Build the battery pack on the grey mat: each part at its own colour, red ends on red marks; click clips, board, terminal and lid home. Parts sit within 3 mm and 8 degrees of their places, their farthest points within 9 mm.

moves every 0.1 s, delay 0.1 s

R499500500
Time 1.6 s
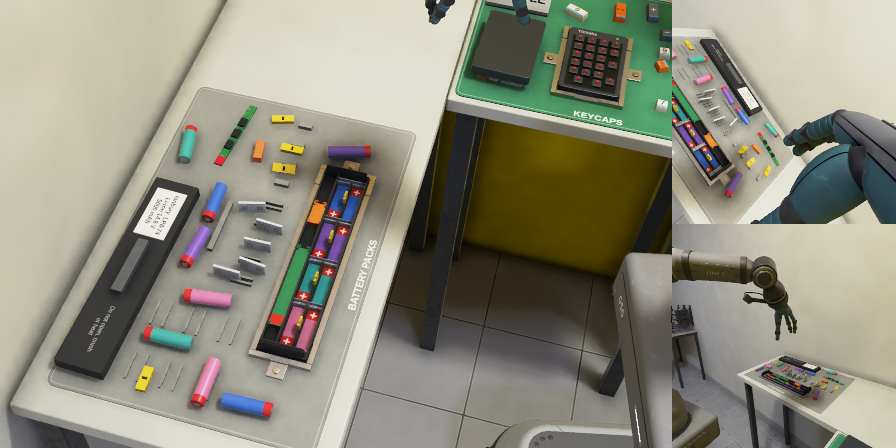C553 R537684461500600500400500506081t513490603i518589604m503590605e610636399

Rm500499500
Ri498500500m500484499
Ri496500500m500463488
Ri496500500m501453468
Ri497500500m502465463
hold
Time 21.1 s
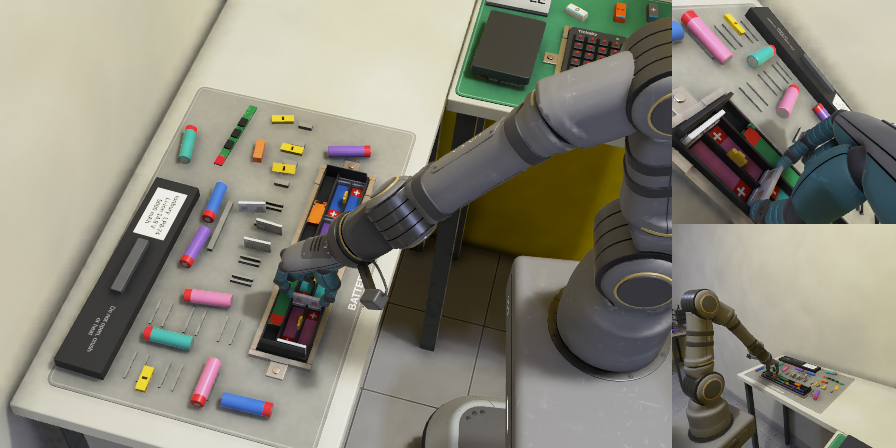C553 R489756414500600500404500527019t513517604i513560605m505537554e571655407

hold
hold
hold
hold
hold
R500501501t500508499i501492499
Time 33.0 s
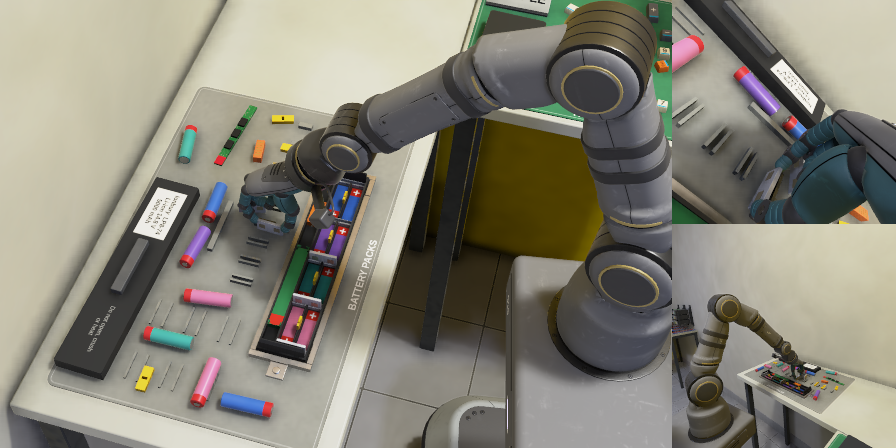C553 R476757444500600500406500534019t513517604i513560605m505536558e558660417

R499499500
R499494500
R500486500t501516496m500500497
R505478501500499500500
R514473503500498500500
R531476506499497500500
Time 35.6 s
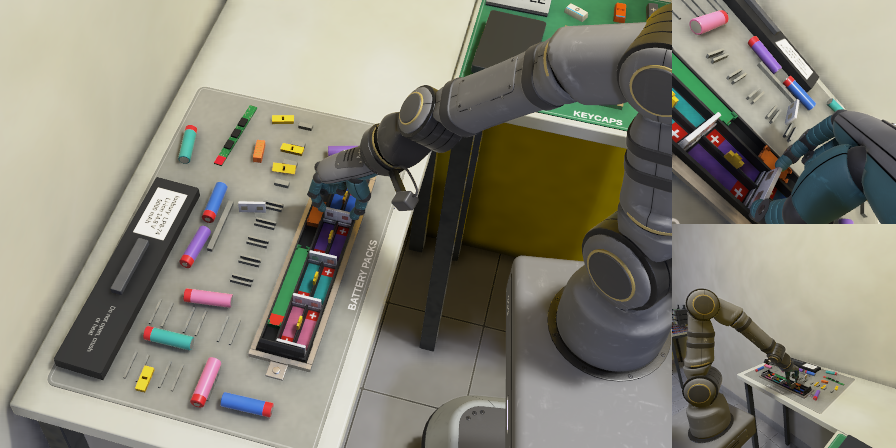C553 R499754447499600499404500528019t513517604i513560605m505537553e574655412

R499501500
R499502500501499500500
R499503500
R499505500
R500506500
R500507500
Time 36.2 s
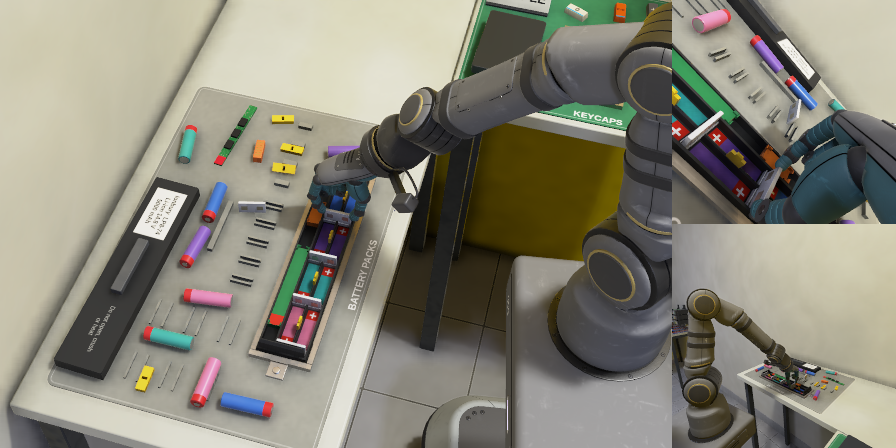C553 R499755447499600500404499527019t513517604i513560605m505537553e573655412

hold
hold
hold
hold
hold
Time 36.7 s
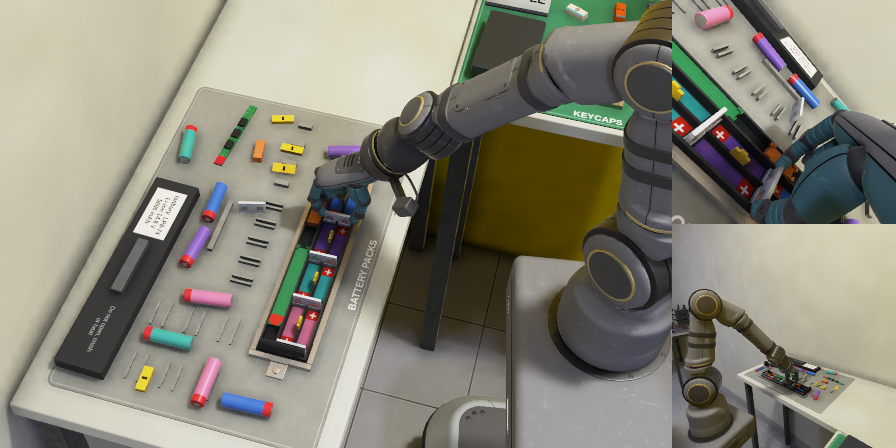C553 R499756447499600500404499527019t513517604i513560605m505537553e573655413

R499501500t501512498i501488498
R499500500t500504499i500496499
R499499501t500499500i500501500
R499497501t500499500
R499490501t500498500i500502500
R497482501t500498500i500502500
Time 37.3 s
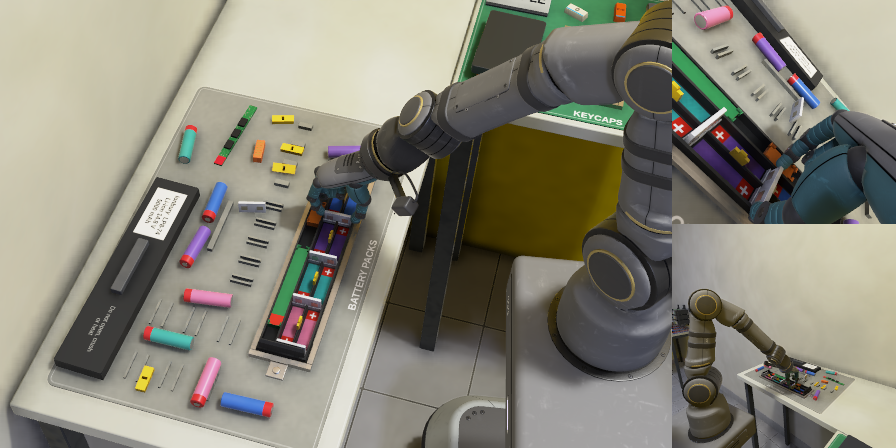C553 R499755447499600500404500527023t512515604i513563605m505537553e573655412

R486477502502496499500t500495500i500505500m500500501
R473477503504492498500t500494500i500506500m500499505
R456483505506489498500i500505500m500500505
R444490506507487498500i500503500m500500505
R440496506507487499500m500500505
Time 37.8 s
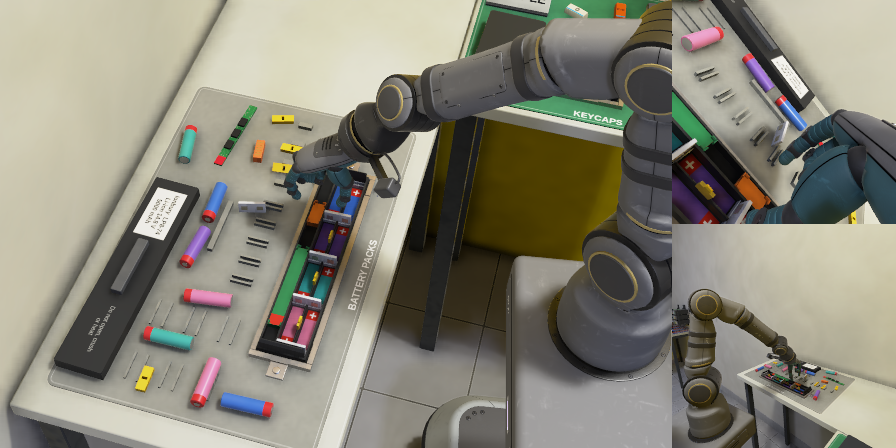C553 R488748448501600505402500518031t512509604i512569605m505537558e570656415

R444500506507487500500
R455503505507488500500
R467505503506490500500m500500501
R480504502504493500500
R489503501
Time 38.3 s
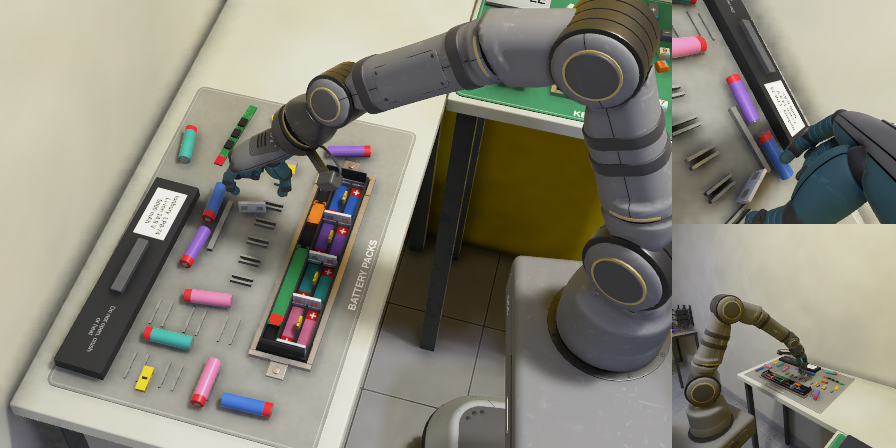C553 R471749450501599513400501503032t512509604i512570605m505537562e559661422

hold
hold
hold
hold
R500511502t500505500i500495500
R500521503
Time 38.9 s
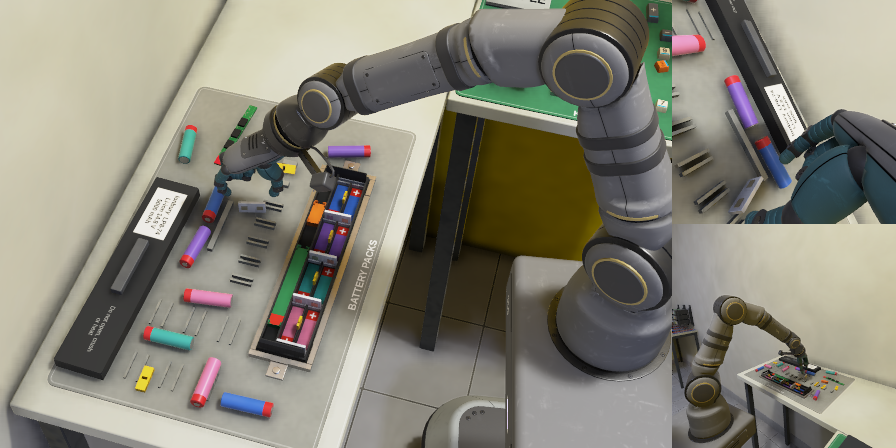C553 R470750451500599514400500501031t512509604i512569605m505537562e558661423

R500524504t500505500i500495500
R500519504t500504500i500495500
R500511502500500501500t500504500i500495500
Rt500504500i500495500
Rt500499500i500499500
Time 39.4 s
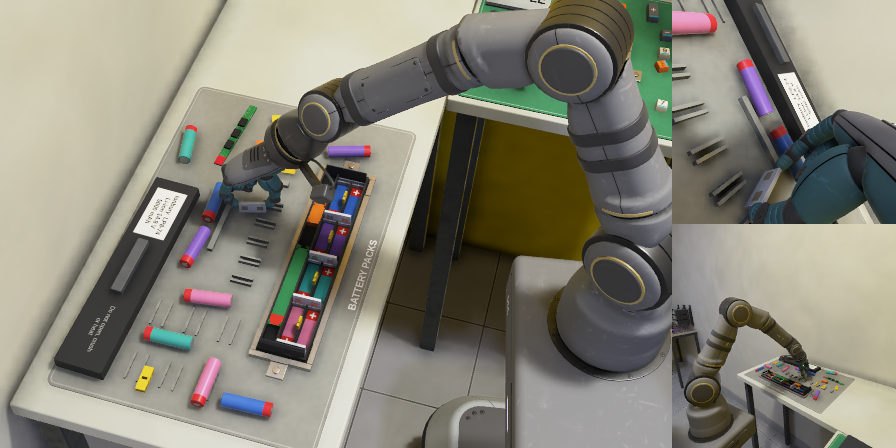C553 R470756452500599514400500501021t512515604i512562605m505537562e555663426

Rt501505499i501494499
Rt501512498i502488498m500500497
Rt501517497i502485496
hold
Rt501517497i501484496m500500497
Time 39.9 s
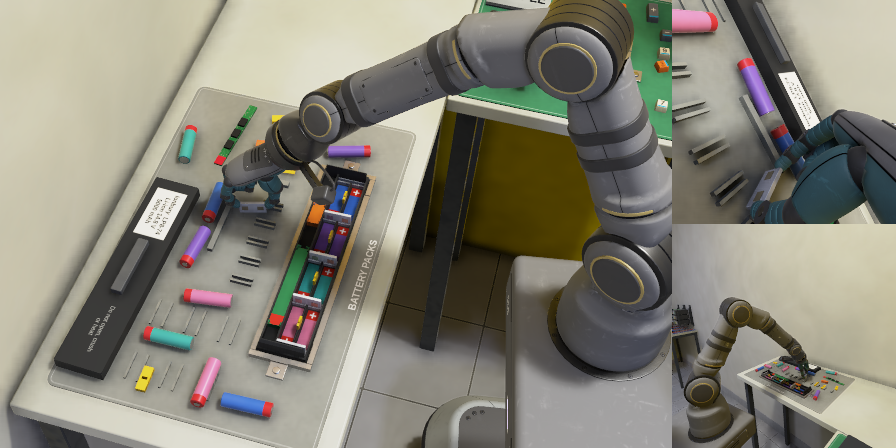C553 R470757452500599514400500501019t512516604i513560605m505537559e555663426

Rt502517496
Ri502484496m500500497
R500499500m500500497
R500493501
R501486501500501500500
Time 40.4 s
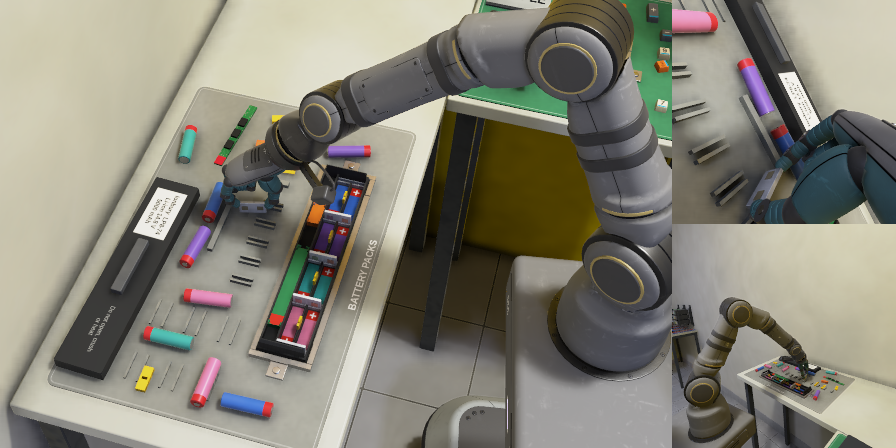C553 R470756452500599514400500501019t513517604i513560605m506537555e556663426

R505478502501504500500t500516496m500501498
R513474504501507500500
R529476510502509500500
R546482516502510500500
R558489521502511500500
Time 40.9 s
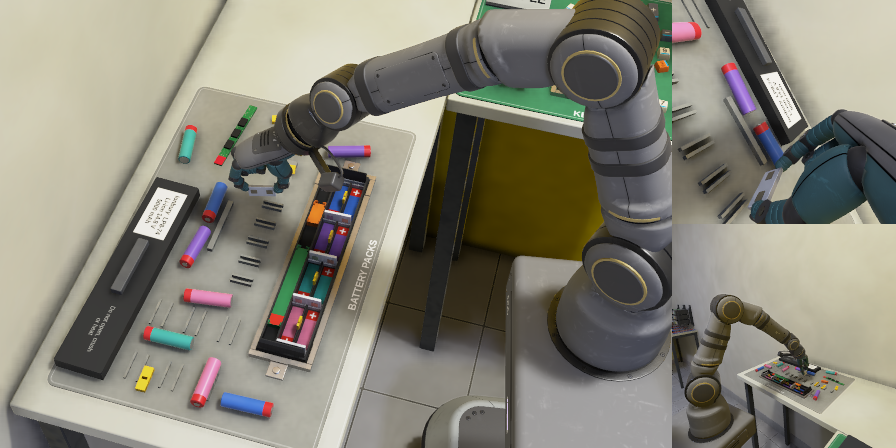C553 R477748454501599515400499509020t512517604i513560605m506538553e563659420

R564495522502511500500
R561501521502511499500
R554505518502510499500
R541510514502509499500
R528513510502508499500
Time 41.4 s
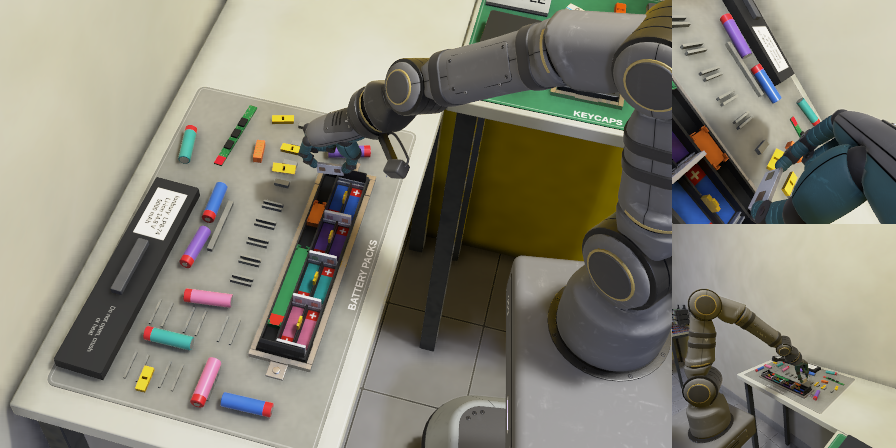C553 R499748461503598518403499523020t512517604i513560605m506538553e574655412

R516511506
hold
hold
R501501501500501500500
hold
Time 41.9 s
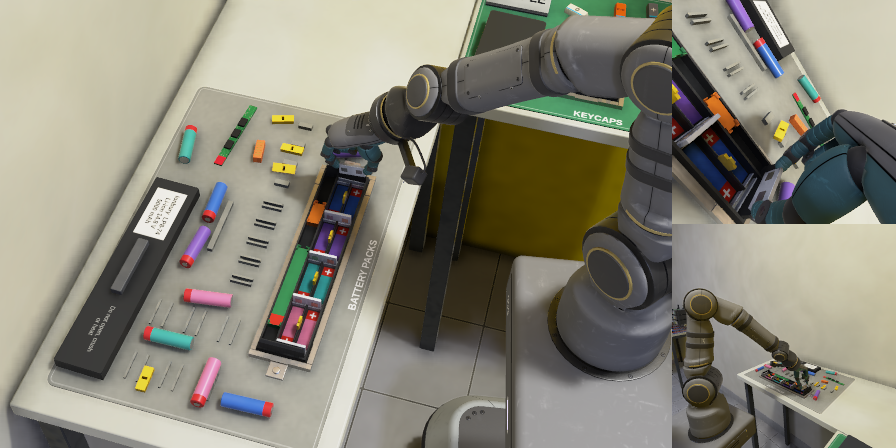C553 R503750462504598519404499527020t512517604i513560605m506538553e575655412

hold
hold
R499500500t502517496
hold
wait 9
R500507500501500504500e514502521
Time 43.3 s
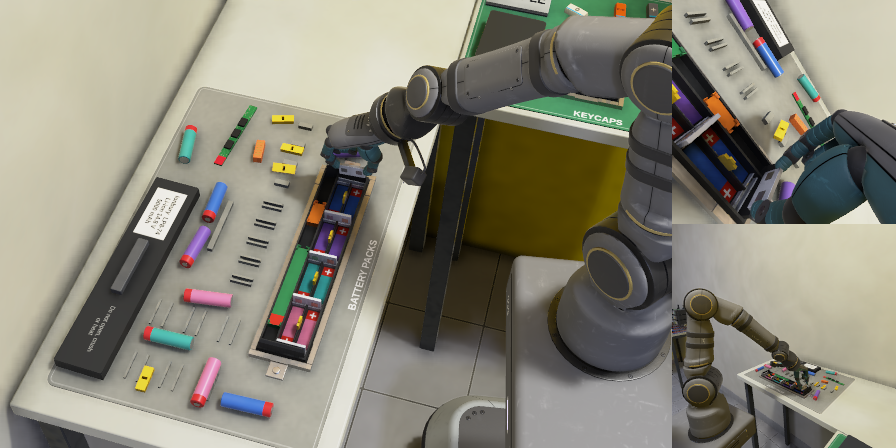C553 R503751462504598519404499528020t513517604i513560605m506538553e575655412

R502512501501500508500e527506542
R502513501502501509500e531507548
R500508501e533508546
hold
Rt501511498i501491498
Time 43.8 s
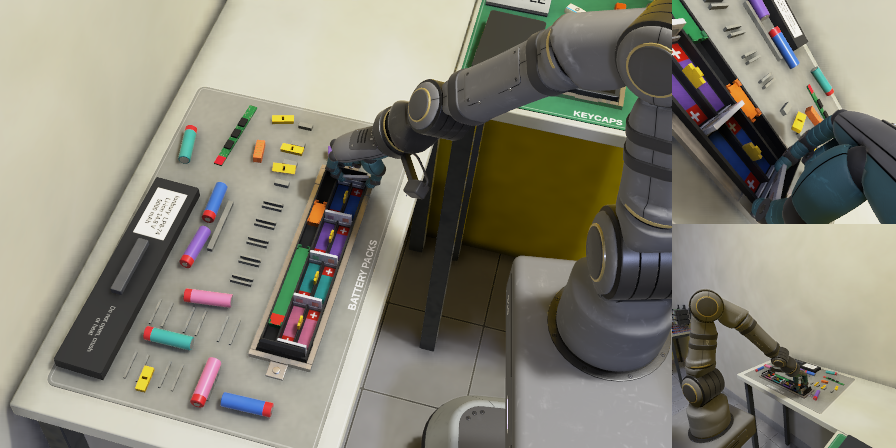C553 R505757462503598518404498528005t512525603i514548602m506538553e578656422

Rt501511497
hold
hold
hold
hold
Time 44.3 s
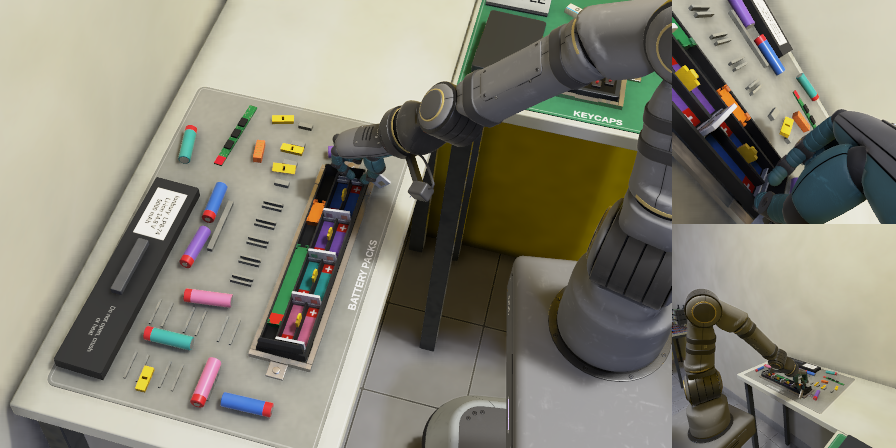C553 R504755462497598521405491529005t514523604i515542601m506538553e582657424

R499500501500500500500
hold
hold
Rt501512497
hold
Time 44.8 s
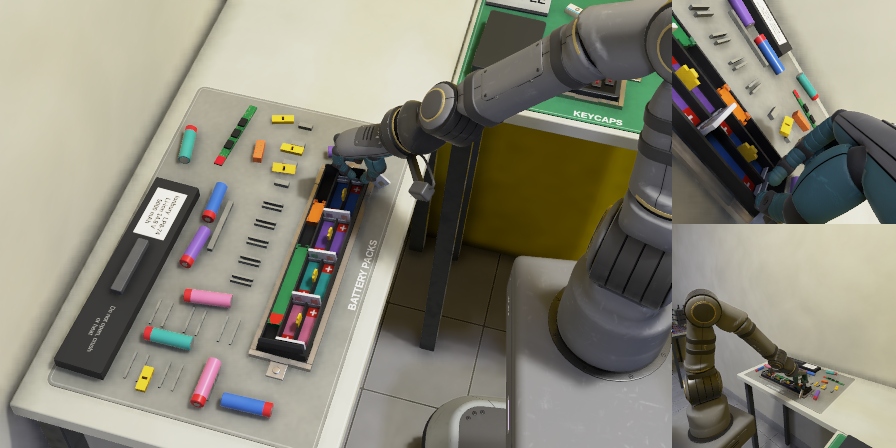C553 R504755462497598521405491529004t513524603i515542601m506538553e583657424

hold
hold
hold
hold
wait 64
R497500499t500511497
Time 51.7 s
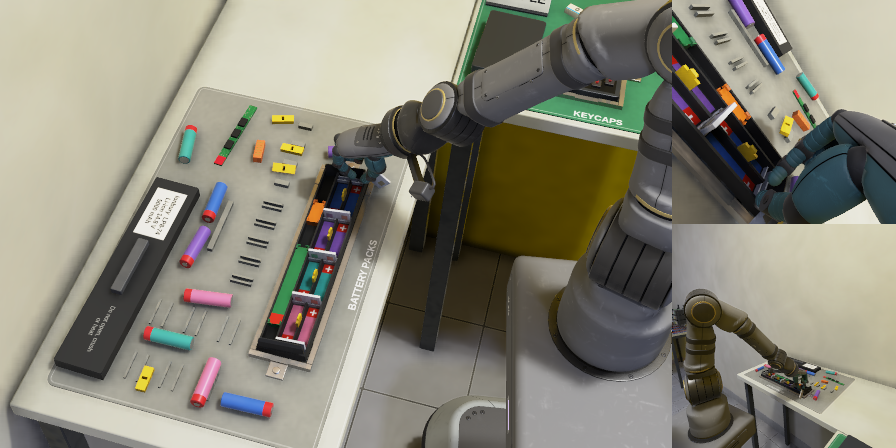C553 R504755462497598521405491529003t513524604i515542601m506538553e583657424

R497498498t500506499i499505502m500499502
R497493497t499500500i498512503m500500505
R497488496t500497501i498514504m500499509
R499484496i499510502
R501483496
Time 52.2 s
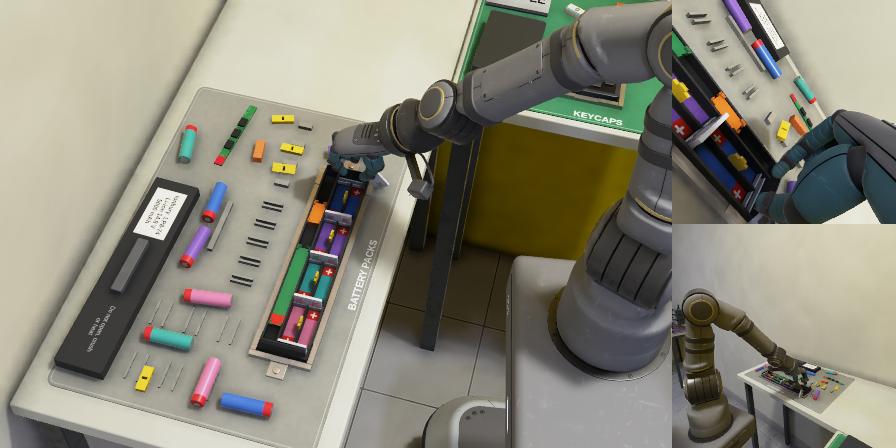C553 R504752461497598521405491529012t512522604i513556605m506536561e582656419

R502483496
R503486496
R504488497e513500494
R505489498e518502501
R504489500e521504504
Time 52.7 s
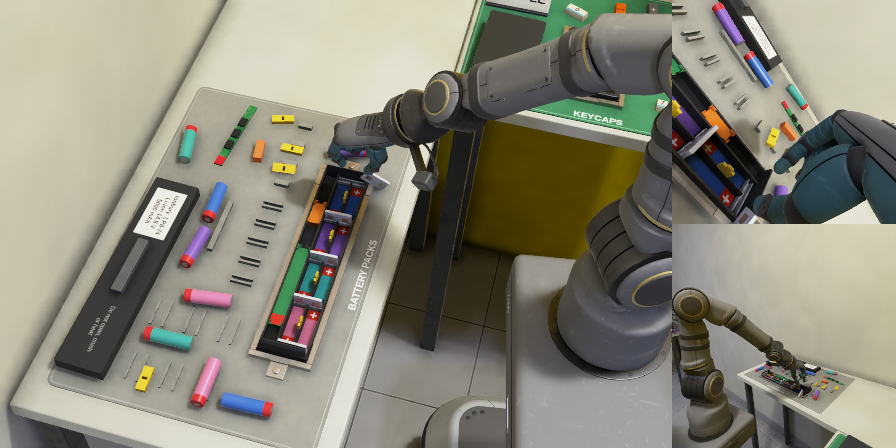C553 R505747459497598520404491528013t512521605i513557605m506536562e584654413

R504490501
R502493502
hold
hold
hold
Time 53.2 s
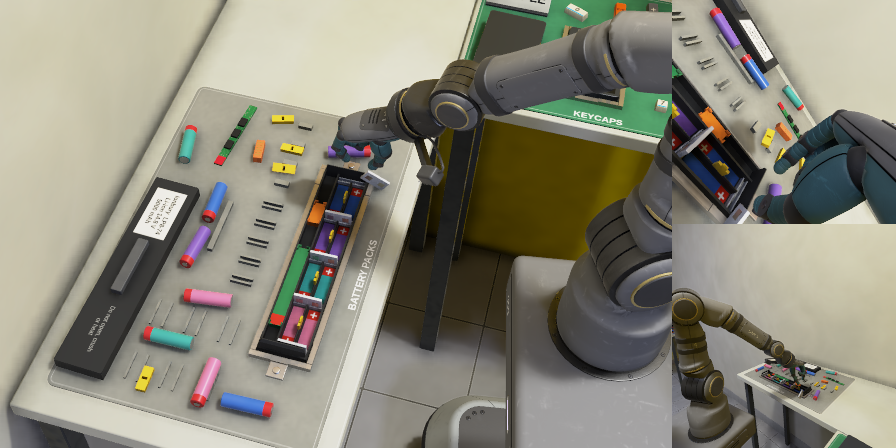C553 R506744460497598521405491528013t512521605i513557605m506536562e588655413

hold
hold
R500500501499505500500t500497500i500503500
R500500501497511500500t500491500i500509500
R500499502497516501500t500488500i500512500
R499498502497518501500
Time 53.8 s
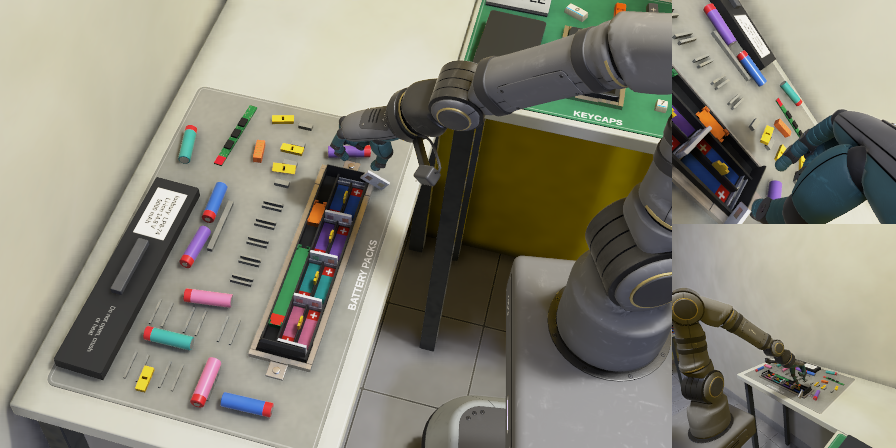C553 R506744460499598518407492536024t512514605i513565605m506536562e588655413

R499497503497519502500
R499497504495526503500
R499496505494535503500e493500502
R500496506492542504500e489500503
R500495506491546504500e485500503
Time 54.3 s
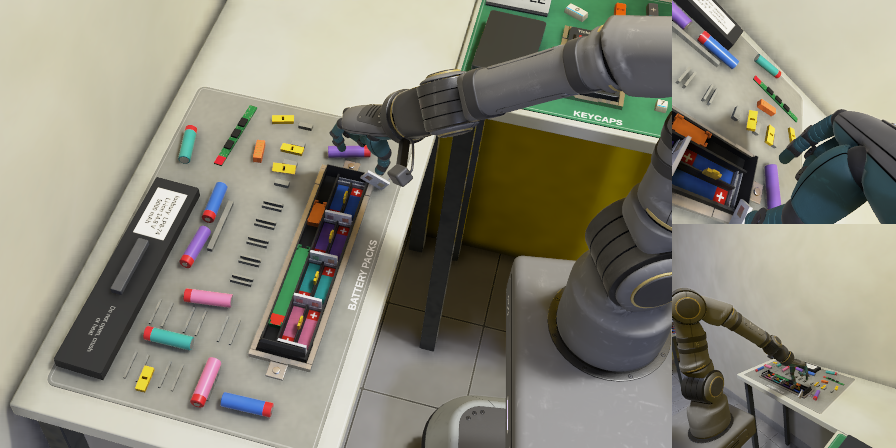C553 R506743461502599512427493568032t512509605i513570605m506536562e586655413

R500495506491548504500e480499500
R501496505491548504500e475499496
R500497503493537503500e478500494
R500498502496523502500
hold
